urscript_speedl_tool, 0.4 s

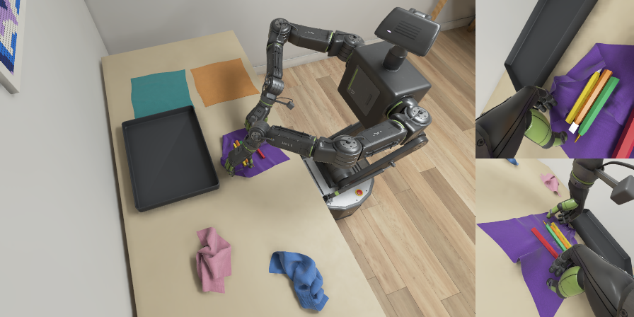R 96 1041 774, 0 100 -2, -66 -1 -75, 10, tips 15 34 124, 21 59 125, 4 59 125, -13 60 121, -27 62 109. L 20 1032 592, 21 97 -15, 98 -20 8, 56, tips 15 -11 125, 21 -82 125, 4 -82 125, -13 -83 122, -28 -85 109. Base. Camera 1835, 0 85 52, 100 0 0

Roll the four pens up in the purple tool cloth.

speedl(in_tool([0.000, 0.000, 0.000, 0.00, 0.00, 0.00]), a=5) # right
rq_move(229) # right
set_thumb([0.000, 0.000, 0.000]) # right
set_index([0.000, 0.000, 0.000]) # right
set_middle([0.000, 0.000, 0.000]) # right
set_ring([0.000, 0.000, 0.000]) # right
set_little([0.000, 0.000, 0.000]) # right
speedl(in_tool([-0.006, -0.005, 0.002, 0.04, 0.00, 0.00]), a=5) # left
rq_move(106) # left
set_thumb([0.000, 0.000, 0.000]) # left
set_index([0.000, 0.000, 0.000]) # left
set_middle([0.000, 0.000, 0.000]) # left
set_ring([0.000, 0.000, 0.000]) # left
set_little([0.000, 0.000, 0.000]) # left
set_base([0.000, 0.000, 0.000])
